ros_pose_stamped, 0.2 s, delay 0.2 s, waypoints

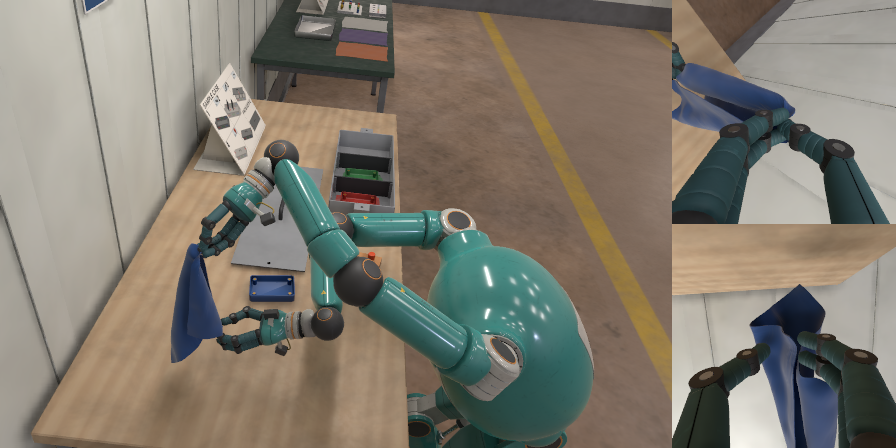R 643 119 152, 97 -5 -25, 6 100 0, 29, tips 0 -23 145, 12 22 146, -12 23 146. L 670 134 395, 55 61 -56, 35 44 83, 0, tips 0 2 143, 12 -3 148, -12 -3 146. Base. Camera 440 984 1087, -2 -81 -58, -100 -4 8
right_pose: {position: {x: 0.6428, y: 0.1190, z: 0.1519}, orientation: {x: 0.024, y: 0.789, z: -0.016, w: 0.614}}
right_gripper: {position: 0.0287}
right_thumb: {thumb_x: 0.0000, thumb_y: -0.0233, thumb_z: 0.1450}
right_index: {index_x: 0.0115, index_y: 0.0223, index_z: 0.1463}
right_middle: {middle_x: -0.0115, middle_y: 0.0228, middle_z: 0.1462}
left_pose: {position: {x: 0.6703, y: 0.1341, z: 0.3953}, orientation: {x: 0.301, y: 0.831, z: 0.434, w: 0.176}}
left_gripper: {position: 0.0000}
left_thumb: {thumb_x: 0.0000, thumb_y: 0.0020, thumb_z: 0.1434}
left_index: {index_x: 0.0115, index_y: -0.0029, index_z: 0.1478}
left_middle: {middle_x: -0.0115, middle_y: -0.0029, middle_z: 0.1461}
base: {forward: 0.0000, left: 0.0000, turn_left: 0.000}

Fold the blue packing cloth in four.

right_pose: {position: {x: 0.6483, y: 0.1169, z: 0.1499}, orientation: {x: 0.034, y: 0.788, z: -0.024, w: 0.614}}
right_gripper: {position: 0.0167}
right_thumb: {thumb_x: 0.0000, thumb_y: -0.0133, thumb_z: 0.1420}
right_index: {index_x: 0.0115, index_y: 0.0153, index_z: 0.1443}
right_middle: {middle_x: -0.0115, middle_y: 0.0158, middle_z: 0.1442}
left_pose: {position: {x: 0.6704, y: 0.1344, z: 0.3956}, orientation: {x: 0.301, y: 0.831, z: 0.433, w: 0.177}}
left_thumb: {thumb_x: 0.0000, thumb_y: -0.0217, thumb_z: 0.1268}
left_index: {index_x: 0.0115, index_y: 0.0222, index_z: 0.1329}
left_middle: {middle_x: -0.0115, middle_y: 0.0174, middle_z: 0.1337}
